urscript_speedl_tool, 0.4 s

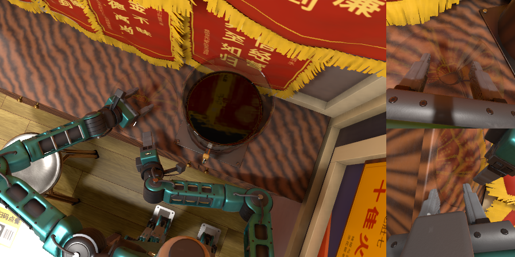R -153 1209 141, -16 64 75, -13 -77 62, 41. L -179 1210 278, 56 66 50, 67 1 -75, 66. Camera 1267, -1 99 15, 100 1 0

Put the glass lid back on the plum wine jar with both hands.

speedl(in_tool([0.000, 0.000, 0.000, 0.00, 0.00, 0.00]), a=5) # right
rq_move(143) # right
speedl(in_tool([0.000, 0.000, 0.000, 0.00, 0.00, 0.00]), a=5) # left
rq_move(235) # left
